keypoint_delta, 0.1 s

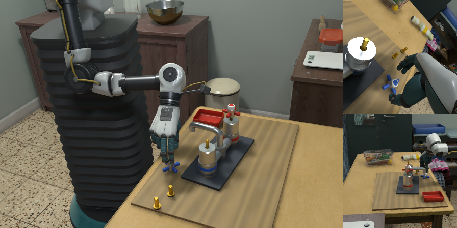R -38 607 827, 0 100 0, -26 0 -96, 58, tips 15 10 124, 24 84 125, 7 83 125, -10 41 61, -22 39 56. Base. Camera 682, -3 50 87, 100 7 0

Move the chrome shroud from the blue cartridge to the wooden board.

R535463489500501506499501497t500499500i500500500m500500500r500501503l500501502 B500500500
